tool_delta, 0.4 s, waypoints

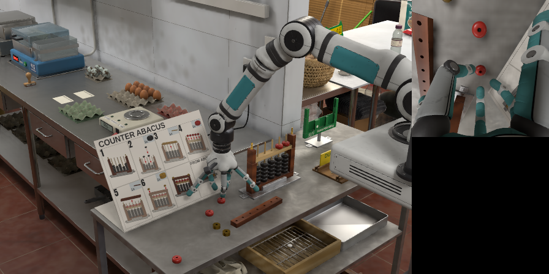R 48 936 1638, 0 100 0, -12 0 99, 41, tips 0 -28 147, 113 -37 129, 17 23 147, -16 23 146, -113 -37 129. Base. Camera 987, 0 41 91, 100 0 0

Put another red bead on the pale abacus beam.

R499501524500500500496t500503500i500500500m498498500r501498500l500500500 B500500500
